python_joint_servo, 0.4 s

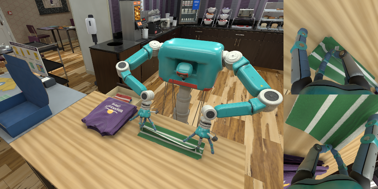R joints 67 37 -83 96 -130 69 -99, 501 -128 861, 37 1 -93, 93 1 37, 0, tips 0 -4 121, 96 0 108, 0 8 122, -95 0 110. L joints 53 53 -72 107 -134 70 73, 479 237 859, 37 0 -93, 93 2 37, 0, tips 0 5 123, 76 0 122, 0 -7 124, -83 0 119. Torso joints 509. Base. Camera 1112 254 1590, -71 -44 -55, -51 86 -2
right.servo_j([1.165, 0.642, -1.452, 1.676, -2.276, 1.204, -1.731])
right.gripper.move(0.000)
right.move_thumb(0.000, -0.004, 0.121)
right.move_index(0.096, 0.000, 0.108)
right.move_middle(0.000, 0.008, 0.122)
right.move_ring(-0.095, 0.000, 0.110)
left.servo_j([0.929, 0.921, -1.260, 1.866, -2.335, 1.214, 1.267])
left.gripper.move(0.000)
left.move_thumb(0.000, 0.005, 0.123)
left.move_index(0.076, 0.000, 0.122)
left.move_middle(0.000, -0.007, 0.124)
left.move_ring(-0.083, 0.000, 0.119)
torso.move(0.509)
base.move(0.000, 0.000, 0.000)

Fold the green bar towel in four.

right.servo_j([1.191, 0.689, -1.433, 1.788, -2.229, 1.268, -1.698])
right.move_thumb(0.000, 0.001, 0.119)
right.move_index(0.096, 0.000, 0.109)
right.move_middle(0.000, -0.001, 0.117)
right.move_ring(-0.097, 0.000, 0.109)
left.servo_j([0.939, 0.974, -1.235, 1.994, -2.296, 1.292, 1.316])
left.move_thumb(0.000, -0.019, 0.105)
left.move_middle(0.000, 0.028, 0.094)
left.move_ring(-0.084, 0.000, 0.117)
